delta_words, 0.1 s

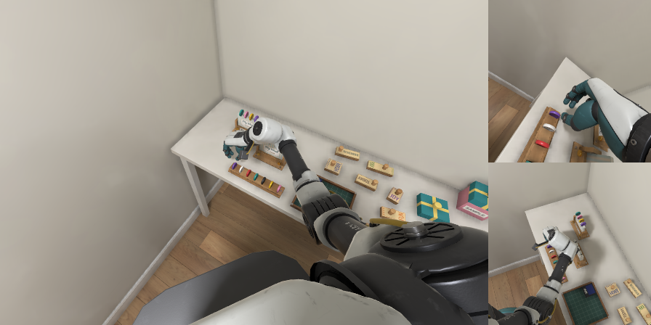R -40 668 519, -5 100 3, -85 -6 52, 16, tips 15 31 124, 24 62 125, 6 62 125, -10 40 66, -22 39 59. Head -22 54. Camera 756, 0 81 59, 100 0 0

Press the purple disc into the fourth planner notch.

R right 1 down 17 tipaway 0 open 1t500500500i500500500m500500500l501500501
